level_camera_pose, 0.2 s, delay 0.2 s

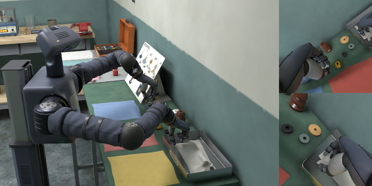R 158 818 1427, 0 100 0, 87 0 49, 14, tips 15 27 124, 15 67 126, 7 44 74, -10 40 66, -22 39 60. L 34 684 1599, -2 100 -6, -98 -3 -22, 6, tips 15 -36 124, 21 -57 125, 4 -57 125, -12 -58 122, -28 -60 109. Base. Camera 843, -1 37 93, 100 2 0
R540704607500600500587500549014t500500500i500500500m500500500r500500500l500500500 L509671650498600494402497478006t500500500i500500500m500500500r500500500l500500500 B500500500

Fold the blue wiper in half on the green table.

R539695607500600500589500546014t500500501
